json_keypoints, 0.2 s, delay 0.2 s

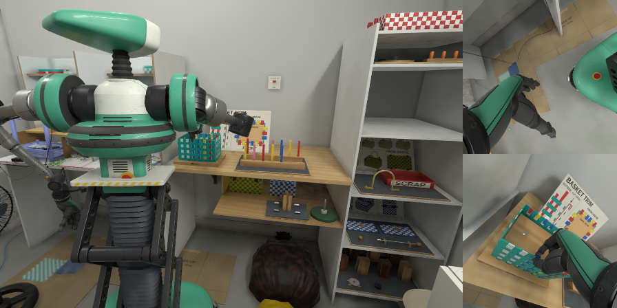R 531 -153 953, 5 -2 -100, 96 -29 5, 0, tips 15 38 124, 16 55 126, 7 45 63, -10 43 56, -22 42 50. L 146 365 639, -50 1 -87, -87 0 50, 96, tips 15 12 123, 21 -106 124, 4 -106 125, -13 -107 122, -28 -104 102. Base. Camera -808 -331 1281, 95 -3 -30, -3 -100 0
{"right": {"points": [524.7, -150.5, 1072.9, 521.0, -150.2, 952.5, 540.1, -155.9, 953.6], "thumb": [15.5, 38.1, 124.5], "index": [16.4, 55.1, 125.6], "middle": [6.7, 45.2, 63.0], "ring": [-9.8, 43.4, 55.5], "little": [-22.1, 42.1, 50.4]}, "left": {"points": [205.8, 363.0, 743.1, 95.5, 365.0, 668.3, 195.9, 364.7, 610.2], "thumb": [15.1, 12.0, 123.1], "index": [21.1, -105.7, 124.2], "middle": [4.0, -106.2, 125.3], "ring": [-12.5, -106.9, 121.6], "little": [-28.1, -104.4, 102.2]}, "base": [0.0, 0.0, 0.000]}

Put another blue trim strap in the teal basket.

{"right": {"points": [527.4, -151.2, 1065.5, 523.8, -150.9, 945.1, 542.9, -156.6, 946.2], "thumb": [17.9, 50.8, 120.3], "index": [18.1, 44.1, 121.7], "middle": [6.7, 45.2, 62.9], "ring": [-9.9, 43.6, 55.5], "little": [-21.7, 42.1, 50.3]}, "left": {"points": [206.0, 362.9, 743.1, 95.7, 364.9, 668.3, 196.0, 364.6, 610.2]}}
